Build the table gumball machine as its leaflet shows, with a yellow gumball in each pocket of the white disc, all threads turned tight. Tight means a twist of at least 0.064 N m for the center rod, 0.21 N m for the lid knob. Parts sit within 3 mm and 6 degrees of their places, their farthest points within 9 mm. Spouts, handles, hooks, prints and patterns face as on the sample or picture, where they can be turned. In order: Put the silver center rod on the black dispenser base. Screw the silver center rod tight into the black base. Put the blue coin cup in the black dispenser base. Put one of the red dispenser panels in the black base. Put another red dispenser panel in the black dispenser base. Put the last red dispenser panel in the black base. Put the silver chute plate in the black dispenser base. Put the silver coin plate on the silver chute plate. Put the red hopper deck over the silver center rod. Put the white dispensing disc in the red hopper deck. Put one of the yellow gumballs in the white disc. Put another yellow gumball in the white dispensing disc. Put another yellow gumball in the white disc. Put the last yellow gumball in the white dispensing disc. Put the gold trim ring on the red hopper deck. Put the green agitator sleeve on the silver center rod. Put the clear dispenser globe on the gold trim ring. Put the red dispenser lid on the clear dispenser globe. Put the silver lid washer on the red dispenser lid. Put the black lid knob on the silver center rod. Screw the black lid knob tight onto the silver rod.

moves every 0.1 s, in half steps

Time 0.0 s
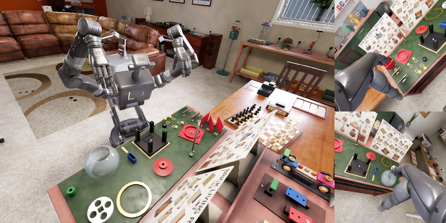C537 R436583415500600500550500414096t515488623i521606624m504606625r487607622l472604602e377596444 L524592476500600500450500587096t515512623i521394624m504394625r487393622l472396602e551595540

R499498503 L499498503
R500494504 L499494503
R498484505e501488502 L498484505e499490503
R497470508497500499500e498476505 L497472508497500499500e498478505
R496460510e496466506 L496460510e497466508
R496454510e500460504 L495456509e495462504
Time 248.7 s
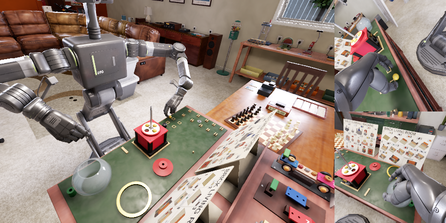C537 R429610357534584542578500438023t515520624i515573626m507543574r490540566l479540559e318573373 L515658456500600500571500571042t515482624i523424625m506425625r490460566l479461559e524581542

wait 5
L499498498
hold
hold
hold
L501504502t500497500i500503500m500502500
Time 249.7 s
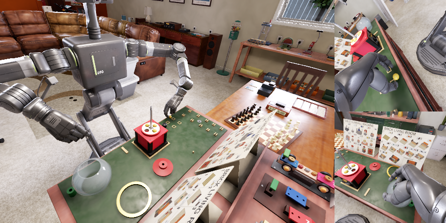C537 R429610357534584542578500438023t515520624i515573626m507543574r490540566l479540559e318573373 L515658456500600500570500571042t515482624i523424625m506425625r490460566l479461559e524581541

L501512502t500495500i500505500m500505500
L500520500t500495500
L500524500t500496500i500505500m500505500
L500522500t500496500i500505500m500505500
L501516502t500496500i500505500m500505500
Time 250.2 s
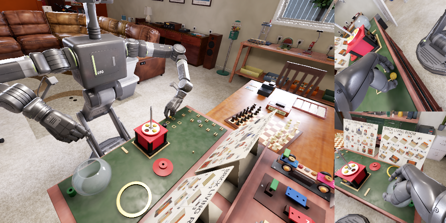C537 R429610357534584542578500438023t515520624i515573626m507543574r490540566l479540559e318573373 L515662456500600500571500571030t515477624i523431625m506431625r490460566l479461559e524583540

L501508502t500496500i500505500m500505500
Lt500496500i500505500m500505500
L500500500t500495500i500505500m500505500
Lt499495500i500505500m500505500
Lt499500500i500505500m501500500
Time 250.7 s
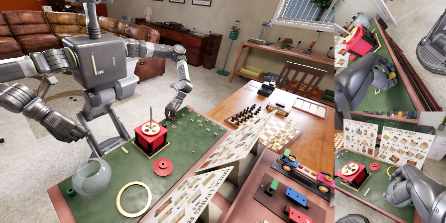C537 R429610357534584542578500438023t515520624i515573626m507543574r490540566l479540559e318573373 L515664456500600500570500571017t515471625i523439626m506439626r490460566l479461559e524584540

Lt500497499i500501499m500501499
Lt501492498i500502499m500503499r500500499l500500499
Lm500503499r500500497l501500497
Lt501494499
L501496502r500500497l501500497
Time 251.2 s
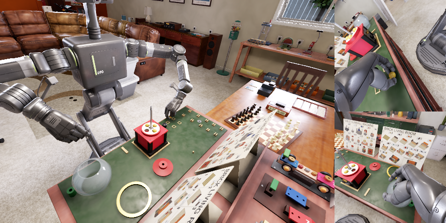C537 R429610357534584542578500438023t515520624i515573626m507543574r490540566l479540559e318573373 L515664456500600500570500571016t515470624i524439626m506439626r490460564l479461557e524584540

L501492502i499503499m500504499r500500497
L500486500t501494498r500499498l500499498
L499478498r500499498
L500470494500502500500l500499499
L499462483500504500500r499499499
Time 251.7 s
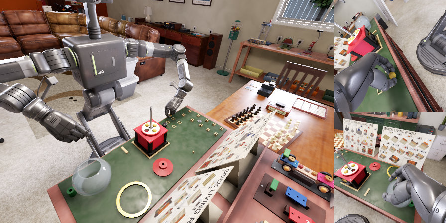C537 R429610357534584542578500438023t515520624i515573626m507543574r490540566l479540559e318573373 L515660456500600500571500571016t516470624i524440625m507439626r490459560l479460554e524582541

L499456466503506501500l500500499
L497452447503508501500t500493498r500499499e513484449
L498452427503512503500m499503498l500500499e515482428
L495452411503514503500e515484402
L495454400505516502500
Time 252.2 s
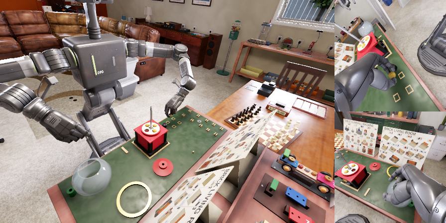C537 R429610357534584542578500438023t515520624i515573626m507543574r490540566l479540559e318573373 L515649442498600502576500565016t516470624i524439625m506439625r490458559l478459553e527579527

L494452392505516502500m500504499r500500499
L493452390503516503500
L493452390503516503500t500493499i499504499
L490454394503518501500m500504498l500499499e472486373
L482454395503518501500e462484368
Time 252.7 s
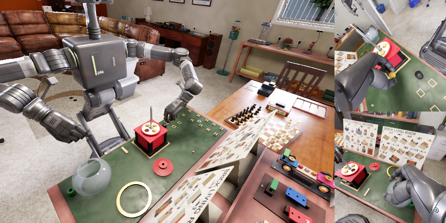C537 R429610357534584542578500438023t515520624i515573626m507543574r490540566l479540559e318573373 L513638415497600507585499553016t516470624i523440625m506440625r490458558l478459553e525577496

L472456399505518502500e448486372
L460462406505516502500e440492378
L446466419503516503500e437492392
L433472435503516501500
L423482456503516501500
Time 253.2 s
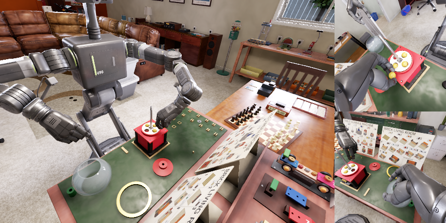C537 R429610356534584542578500438023t515520624i515573626m507543574r490540566l479540559e318573373 L502629393495599511592500540015t516470625i523440625m506440625r490458558l478458552e511575468

L419492478503516501500
L425502497503514503500
L436514512503512503500
L451522518503508501500e503506503
L466524517e505506502
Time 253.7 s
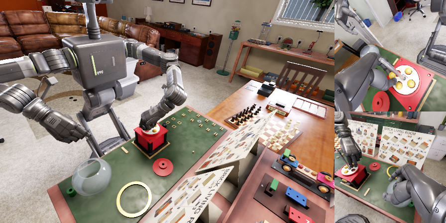C537 R429610357534584542578500438023t515520624i515573626m507543574r490540566l479540559e318573373 L485631391496599515596500530015t516470625i523440625m506440625r490458558l478458552e508576464

L481522512500502500500e503506503
L492516508
L498510505
hold
hold
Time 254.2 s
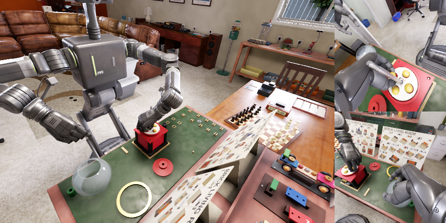C537 R429610357534584542578500438023t515520624i515573626m507543574r490540566l479540559e318573373 L483635392496599515596500529015t516470625i523440625m506440625r490458558l478458552e508577465

hold
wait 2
L500498504t500494498i500502499m500502499
Lr500500501l501501501
hold
hold
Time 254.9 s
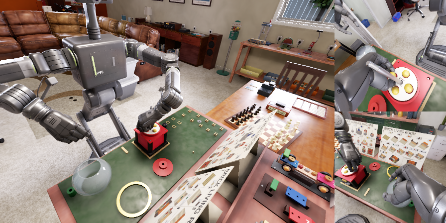C537 R429610357534584542578500438023t515520624i515573626m507543574r490540566l479540559e318573373 L483635392496599515596500529016t515470624i524439625m506439625r490458559l479459553e509577465

Lt500493499i500503499m500504499
Rt499497501i499505501
Rt499487502i499515501 L500498504
Rt500476500i500525499 Lt501493498r499500499
Rt500474498i500525497 L500498504498500501500
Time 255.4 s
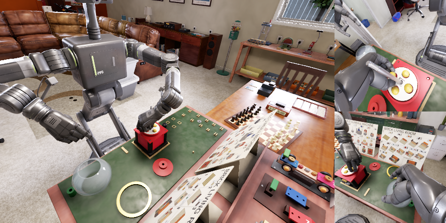C537 R429610357534584542578500438044t515507626i514589627m507543574r490540566l479540559e318573373 L483635393496599515596500529015t515470625i524440625m506439626r490458559l479459553e509577465

Rt501481497i501517497
Rt500490498
hold
hold
Rt500503501i500497501 L502496504t501495499m500503499
R502498504t500509502i500492502 Lt500498500i500501500m500501500
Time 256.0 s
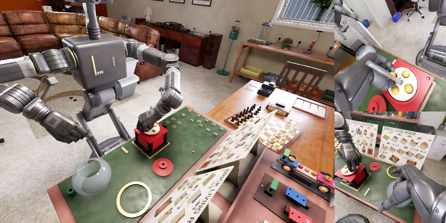C537 R429610357534584542578500438071t515488623i515605624m507543574r490540566l479540559e318573373 L483635393495599515596500528015t516470624i524440625m506439626r490458558l479460553e509577465

R507504501498502501500t500514501i500489501 Lt500501500i500499500m500499500
R513512499497504503500t500513500i499488500 Lt500501500i500498500m500499500
R524522494494508507500t500509495i500488493 L499494503t500502500i500498500m500498500
R535534490494514511500t500509490i500487485 L501490502t500502500i500497500m500497500
R548548484491520515500t501511484i501489484 L503484501t500504500i500496500m500496500
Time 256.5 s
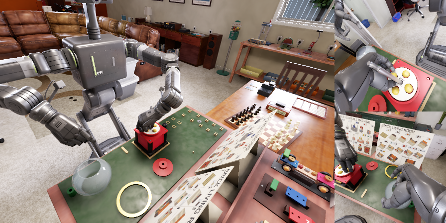C537 R433615355532587538575502434041t515508620i515583618m507543574r490540566l479540559e322570370 L483634392495599515596500528021t515473625i524437625m506436626r490458558l479460553e509577465

R559560480488524518500t501510487i501490490 L504482498500498500500t500504500
R567568478485526521500t501511491i501495496 L510480493501494502500
R572572476485528521500t500503497 L520478485501488502500t500501500i500499500m500498500r500500501l500500501
R576574474483530522500t500503499i500497500e631478456 L533480480502482504500t500499500i500499500r500502503
R575574473483530522500t499500500i500498500 L540484477502476506500t500498500r501503504l500500502
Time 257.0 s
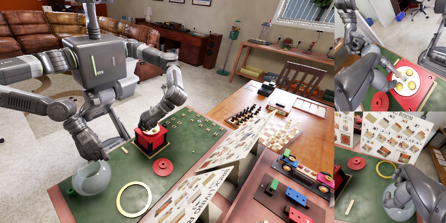C537 R449632348523595523558505419024t516520607i516574608m507543574r490540566l479540559e347564359 L487630390493599516594501535028t515476625i524433625m506432626r490459559l478460554e507576463

R573574473483530522500t500503499i501496499m500500498r500500499l500500499 L547490482503470507500
R572576474485530521500t500502500i500499500m500500501r500500501l500499501 L551492492504464509500i499499500m500500499r500500502l500500502
R572574476485528521500i500497499m499500500r499500500l500499500 L550490509504460509500r500500502
R569572478485526521500i500501500m500500501r500500501l500500501 L545488529502460510500l500500502e550492561
R559566481486522519500 L539484551502460510500r500500502
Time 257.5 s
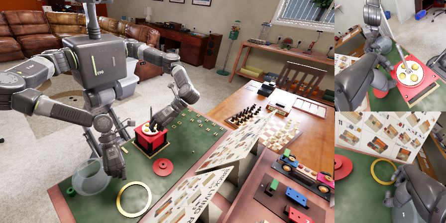C537 R466651341508599507537503407019t516522606i517570607m506543574r490540566l479539559e381568356 L498628389481597515579506561027t515474625i523432625m506432625r490461564l478460556e512576469

R546562485489520515500i500501501 L534480566505460511500r500499502l501501503
R532550489491514510500 L529478574505460511500
R520538491494510507500 L526478576504462509500
R509524496 L526478578504460509500
R502516499498502501500 L528478577505460511500e530482607
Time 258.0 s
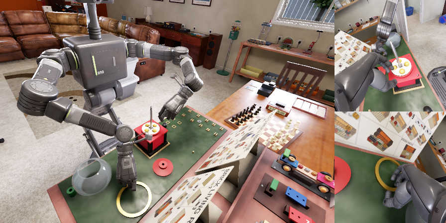C537 R474663338500600501526501404020t516522607i517571608m507543574r490540566l479539560e397576360 L504623403470595510557509582027t515474625i523432625m506432625r490460566l479461559e525573496

L528480577505460511500
L527480575505462511500
L527480575505462511500
L527478575505462511500
L528480577505460511500e494484598
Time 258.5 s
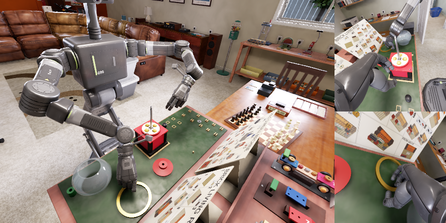C537 R474664338500600500526500403020t516522607i517571608m507543574r490540566l479539560e398577360 L512618423458591500522510597027t515474625i523432625m506432625r490460566l479461559e528570522

L528480577504460509500
L527480575506460508500
L527482575507462510500
L527480575505462511500
R500498500 L527482575505462511500
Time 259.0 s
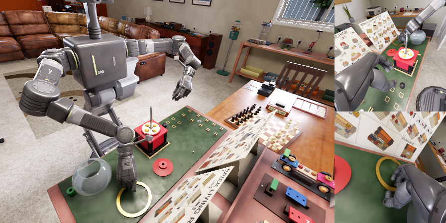C537 R474664338500600500526500403020t516522607i517571608m507543574r490540566l479539560e398577360 L519614441452587488488506599027t515474625i523432625m506432625r490460566l479461559e523568546

L527482573504462509500
L526484567506464508500
L522486558505470507500
L517488545504476505500
L511492532502484504500
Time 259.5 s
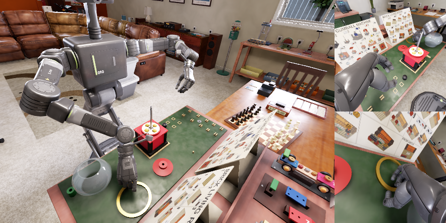C537 R474664338500600500526500403020t516522607i517571608m507543574r490540566l479539560e398577360 L525611457451584477460501592027t515474625i523432625m506432625r490460566l479461559e514570564

L505494522502490504500
L500496511501494502500
hold
hold
hold
hold
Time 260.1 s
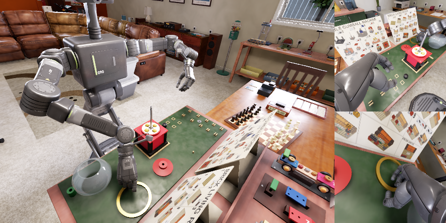C537 R474664338500600500526500403020t516522607i517571608m507543574r490540566l479539560e398577360 L526610459451584475455500589027t515474625i523432625m506432625r490460566l479461559e512571566

hold
R496498500 L495496498
R494498500
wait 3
R497502499t501504500i500495500
R497506499t501505500
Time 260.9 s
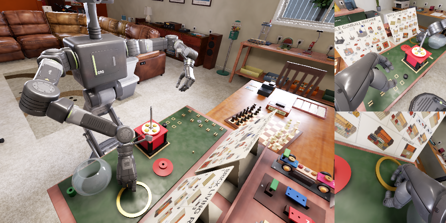C537 R474665338500600500526500403018t516523607i517570608m507543574r490540566l479539560e398577360 L526610459451584475455500589027t515474625i523432625m506432625r490460566l479461559e512571566

R496514502i501495500
R496518502i501495500
R496516502t500502500i500495500
R497512499t500502500i500495500
Rt500503500i500495500
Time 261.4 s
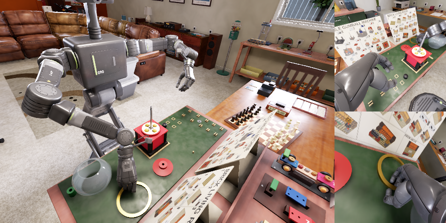C537 R473668338500600500526500403009t517529607i518562608m507543574r490540566l479539560e399579361 L526610459451584475455500589027t515474625i523432625m506432625r490460566l479461559e512571566

Rt501504500i501495500
Rt501504500i501495500
Rt500504500i500495500
Rt500504500i500500499
Rt500499499i500499499
Rt500502498i501496498m500500499r500500499l500500499
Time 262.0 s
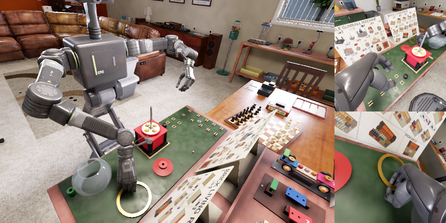C537 R473669338500600500526500403002t518533606i519556608m507543574r490540566l479539560e399579361 L526610459451584475455500589027t515474625i523432625m506432625r490460566l479461559e512571566

Rt500504497i501492497m500500497r500500497l500500497
Rt501507497i502492496l501500497
Rm500500497r500500497
R498496501t501508496i502491495m500500497r500500497l501501498
R498492501m500500497l501500498
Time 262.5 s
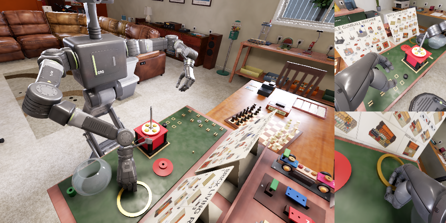C537 R473669338500600500526500403000t518534606i521555608m507543570r490540562l479540556e399579361 L526610459451584475455500589027t515474625i523432625m506432625r490460566l479461559e512571566

R498486501m500500497r500500497l500500498
R496480502m500500497r500500497l500500498
R496476502
R499468507m500500497r500501497l500501498
R501456513500502500500
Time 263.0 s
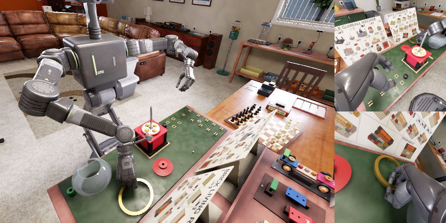C537 R473664338500600500526500403000t518534606i521555608m507543565r491540558l479540553e397577360 L526610459451584475455500589027t515474625i523432625m506432625r490460566l479461559e512571566

R502442521e497460499
R502430530500504500500m500501499r499501499l500501499
R504414540
R505402548498504501500
R505396552498506501500m500501499r500501499
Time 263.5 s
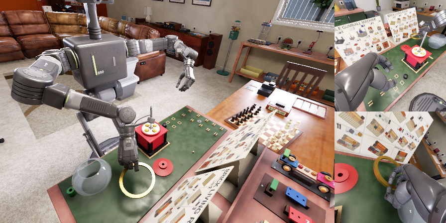C537 R475644347500600499523499403000t518534606i521555609m507544563r490542557l478542552e397566360 L526610459451584475455500589027t515474625i523432625m506432625r490460566l479461559e512571566

R506392556499506498500
R506392556500506500500
R506394556500506500500
R508400560498506501500
R512406564
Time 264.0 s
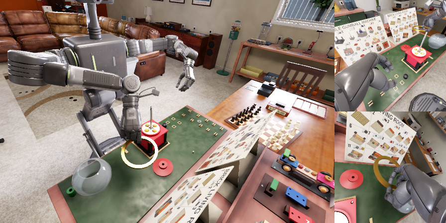C537 R477619362500600498518498402000t518534606i521555609m507545562r490542556l478542551e398552363 L526610459451584475455500589027t515474625i523432625m506432625r490460566l479461559e512571566

R517418575500504500500
R520430583500506500500t502507497i499491494l500500499e542454537
R523442595500506500500
R526454602498506501500
R528462608
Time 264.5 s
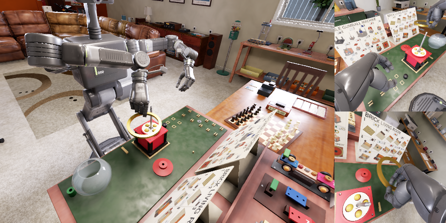C537 R483604384500600497514497401001t519534607i519555609m507545562r490542556l478542551e409542373 L526610459451584475455500589027t515474625i523432625m506432625r490460566l479461559e512571566

R531464609500506500500
R530466607499506498500
R528472603499506498500
R524486592498504501500
R517506577500506500500
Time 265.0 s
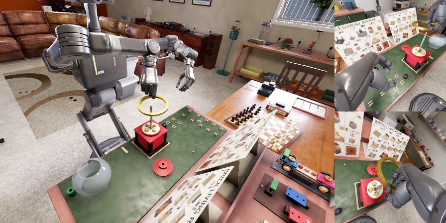C537 R490599409500600496509496400001t519534607i519555608m507545562r490542556l478542551e424538387 L526610459451584475455500589027t515474625i523432625m506432625r490460566l479461559e512571566

R508534555500506500500e544536527
R498558531499506498500e538568502
R489580511e529582488
R484596498500504500500e519592479
R484600492500504500500e514588481 Le498500501
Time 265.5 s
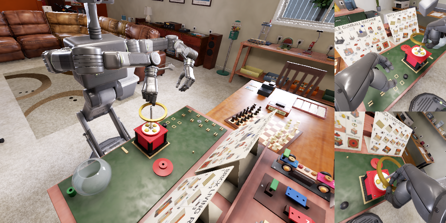C537 R489616414500600496505496400001t519534607i519555608m507545562r490542556l478542551e432552388 L526610459451584475455500589027t515474625i523432625m506432625r490460566l479461559e512571566

R485596491498504501500e510576487
R488576492
R490560496499502498500e506544498
R493540499e504536498
R495524498e501528497
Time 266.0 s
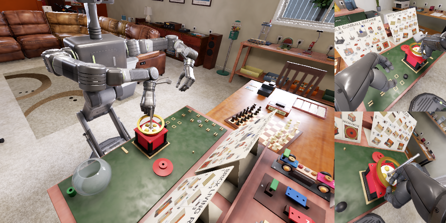C537 R487632413500600495503495400001t519534607i519555608m507545562r490542556l478542551e433567386 L526610459451584475455500589027t515474625i523432625m506432625r490460566l479461559e512571566

R497510497e503512503
R497504499
hold
R498498501
hold
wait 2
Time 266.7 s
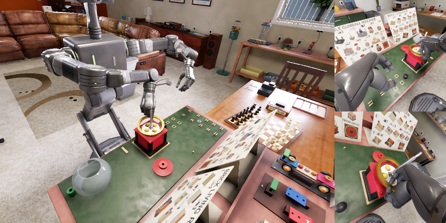C537 R487634413501600495503495400001t519534607i519555608m507545562r490542556l478542551e433568386 L526610459451584475455500589027t515474625i523432625m506432625r490460566l479461559e512571566

R497496499497500503500e504506505
R497496497495498504500e503512503
R497502497e503522501
R497510497e503524501
R497518499e503528503
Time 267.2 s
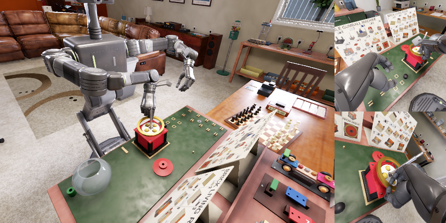C537 R487635412499600493504493400001t519534607i519555608m507545562r490542556l478542551e433572386 L526610459451584475455500589027t515474625i523432625m506432625r490460566l479461559e512571566

R497522499e504530505
R498522501t500508496r500501500e501526502
R498518501500500500500
R497512499
R496508500e501518502
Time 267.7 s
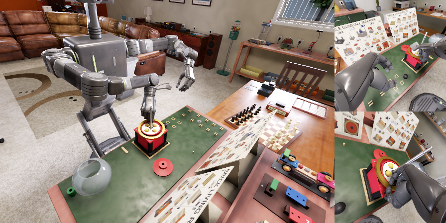C537 R487640412498600493504494400001t518534607i519555609m507545562r490543556l478542551e433577386 L526610459451584475455500589027t515474625i523432625m506432625r490460566l479461559e512571566

hold
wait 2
Rt500504498i501495497
Rt500501500i500499500
R497496499t500499500i500501500
Rt500498500i500502500
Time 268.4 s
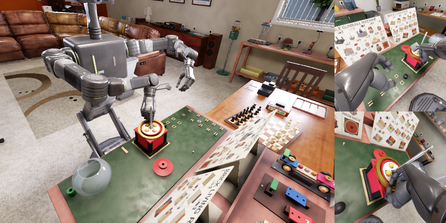C537 R487640412498600493504493400002t518533607i519555609m507545562r490543556l478542551e433578386 L526610459451584475455500589027t515474625i523432625m506432625r490460566l479461559e512571566

Rt500497500i500503500
Rt500493500i499510500m500499505r500498503l500499503
R498494501t499491500i498513499m500498507r500499503
R498488501m500498508r500498506l501498506
R496478502t499498500m499500506r500499504l501499503
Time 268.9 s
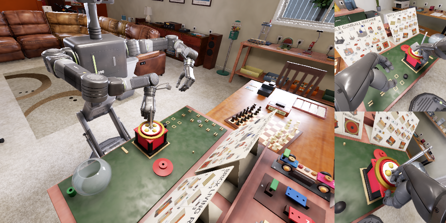C537 R487639413498600494504494400016t517524607i517566607m507543569r490542560l478540554e433578386 L526610459451584475455500589027t515474625i523432625m506432625r490460566l479461559e512571566

R492470501i499505500m499501504e499472498
R477474507501496497500m500501503r500500502l500500502e495460493
R459480511502492495500i499504500e487454486
R439490495503490492500i500501500r500500502e469446468
R427496472505488491500i500499500r500500502l500500502e450440454
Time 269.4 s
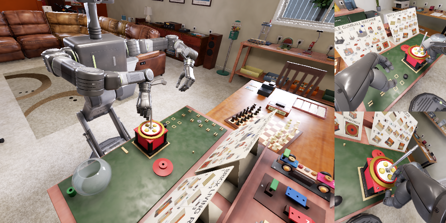C537 R481635414502600494508494401019t517524607i517571607m506544574r490541564l478539558e430569382 L526610459451584475455500589027t515474625i523432625m506432625r490460566l479461559e512571566

R424500443505486491500e424454434
R427498431506486493500l501500501e409468428
R443500437504490494500i500499500r500499501
R460500456503494497500
R481500480
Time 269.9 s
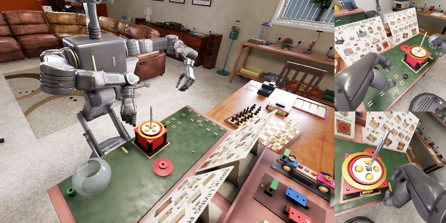C537 R466635400508600498517497402018t517524607i517570607m506544574r490540566l479539559e412562368 L525610459451584475455500589027t515474625i523432625m506432625r490460566l479461559e512571566

R493498494
hold
R497498499499500498500
hold
hold
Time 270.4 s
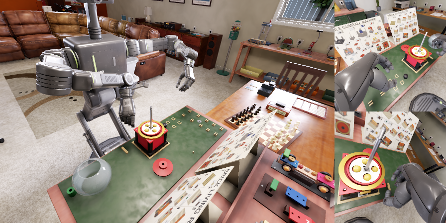C537 R465635400509600498518497402017t517524607i517569607m506544574r490540566l479539559e411562367 L526610459451584475455500589027t515474625i523432625m506432625r490460566l479461559e512571566

hold
Rt500500501i499501503
Rt501494508i498508511
Rt501482516i498522516
Rt501472515i499528512
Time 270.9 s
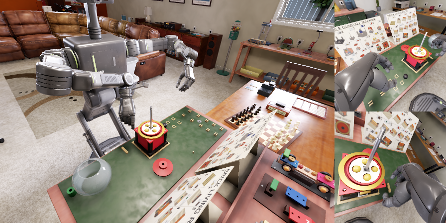C537 R465635400509600498518497402038t518512620i514587623m506544574r490540566l479539559e411562367 L526610459451584475455500589027t515474625i523432625m506432625r490460566l479461559e512571566

Rt498472507i500522505
hold
Rt498492499i501506499
Rt499497499
hold
hold
